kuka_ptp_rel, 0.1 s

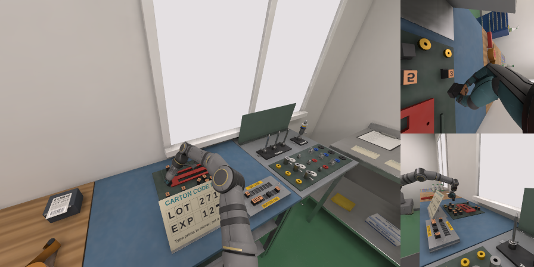R joints 34 67 50 58 -6 70 -136, 597 24 99, 41 16 -90, -53 84 -9, 8, tips 13 24 104, 14 54 105, 6 37 54. Torso joints 587. Base. Head -26 31. Camera 21 119 742, 77 -38 -52, -45 -90 0

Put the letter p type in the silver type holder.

PTP_REL {A1 3.32, A2 -2.74, A3 -0.65, A4 2.32, A5 1.05, A6 -0.66, A7 2.60}
GRIP(0.0)
